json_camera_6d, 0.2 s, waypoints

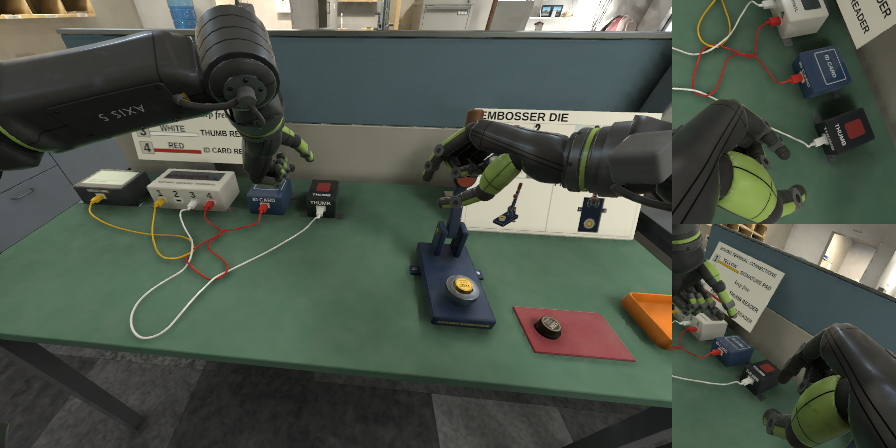R 139 -50 360, -49 45 75, -36 -88 30, 15, tips 14 25 124, 15 68 125, 7 43 74, -10 41 66, -21 39 60. L -67 -108 460, 56 13 82, 81 -29 -51, 16, tips 15 -25 124, 15 -68 125, 7 -43 74, -10 -40 66, -21 -39 59. Base. Head 5 39. Camera 453, 0 -78 -63
{"right": {"position": [0.139, -0.050, 0.360], "rotation": [-0.793, 0.123, -0.596, -0.360, -0.885, 0.296], "gripper": 0.015, "thumb": [0.014, 0.025, 0.124], "index": [0.015, 0.068, 0.125], "middle": [0.007, 0.043, 0.074], "ring": [-0.010, 0.041, 0.066], "little": [-0.021, 0.039, 0.060]}, "left": {"position": [-0.067, -0.108, 0.460], "rotation": [-0.167, -0.949, 0.267, 0.809, -0.286, -0.513], "gripper": 0.016, "thumb": [0.015, -0.025, 0.124], "index": [0.015, -0.068, 0.125], "middle": [0.007, -0.043, 0.074], "ring": [-0.010, -0.040, 0.066], "little": [-0.021, -0.039, 0.059]}, "base": [0.000, 0.000, 0.000], "head": [0.094, 0.681]}

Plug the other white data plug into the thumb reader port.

{"right": {"position": [0.140, -0.050, 0.360], "rotation": [-0.794, 0.124, -0.596, -0.360, -0.885, 0.296], "gripper": 0.015, "thumb": [0.014, 0.026, 0.124], "index": [0.015, 0.068, 0.125], "middle": [0.006, 0.043, 0.073], "ring": [-0.010, 0.041, 0.065], "little": [-0.021, 0.039, 0.060]}, "left": {"position": [-0.067, -0.109, 0.458], "rotation": [-0.159, -0.949, 0.271, 0.806, -0.283, -0.520], "gripper": 0.016, "thumb": [0.016, -0.024, 0.124], "index": [0.015, -0.068, 0.125], "middle": [0.006, -0.043, 0.074], "ring": [-0.010, -0.040, 0.066], "little": [-0.021, -0.039, 0.058]}, "base": [0.000, 0.000, 0.000], "head": [0.092, 0.681]}
